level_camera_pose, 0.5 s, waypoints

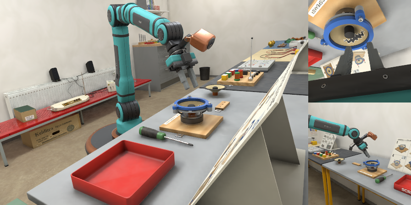R 121 201 828, 27 85 -45, 86 1 51, 30. Camera 346, -2 30 95, 100 8 0
R530550457527585455586501551030

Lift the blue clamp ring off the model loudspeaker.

R539555459524585453589500545030
